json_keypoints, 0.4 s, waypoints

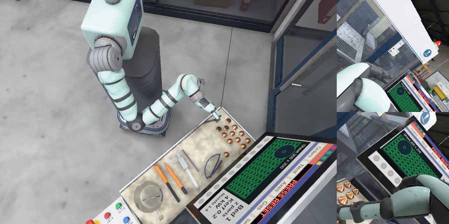R 486 -307 127, 41 -31 -86, 68 -53 52, 58, tips 63 -10 91, 19 54 80, 4 69 89. L 333 88 498, 6 -100 8, -99 -5 14, 81, tips 13 10 103, 18 -89 104, 3 -89 105. Camera 357 -670 1111, -7 33 -94, 98 21 0
{"right": {"points": [436.7, -269.9, 229.6, 459.7, -286.9, 106.7, 512.6, -328.1, 147.2], "thumb": [62.9, -9.6, 90.6], "index": [18.7, 53.9, 80.4], "middle": [4.1, 68.8, 88.9]}, "left": {"points": [326.0, 207.1, 488.6, 283.3, 85.2, 505.0, 382.8, 90.1, 490.9], "thumb": [12.7, 10.2, 103.3], "index": [17.8, -89.0, 104.3], "middle": [3.4, -89.5, 105.3]}}

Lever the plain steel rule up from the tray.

{"right": {"points": [392.8, -234.5, 220.6, 428.5, -261.7, 102.7, 476.4, -298.9, 151.5], "thumb": [41.8, -11.9, 99.7], "index": [18.7, 53.8, 80.3], "middle": [4.2, 63.7, 88.8]}, "left": {"points": [326.3, 207.2, 488.5, 283.8, 85.3, 504.8, 383.2, 90.2, 490.7]}}
